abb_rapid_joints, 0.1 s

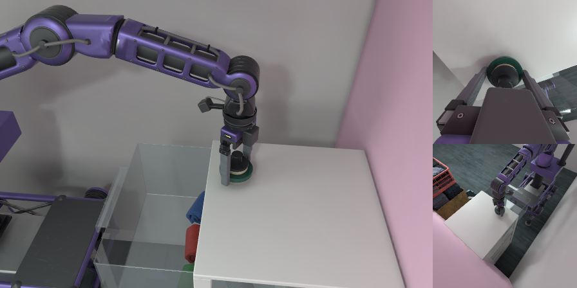R joints -5 61 -10 46 9 74 28, 697 14 908, 0 0 -100, -50 -86 0, 78. Torso joints 89. Camera 700 -619 1539, -6 75 -66, 100 9 1
MoveAbsJ [-5.0,60.8,-9.9,46.0,8.9,73.6,27.8], vmax, fine, tool0;
g_MoveTo 77.7;
Set_torso [89.4];

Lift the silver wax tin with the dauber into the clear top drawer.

MoveAbsJ [-5.0,60.2,-10.0,45.0,8.8,75.2,27.9], vmax, fine, tool0;
g_MoveTo 64.0;
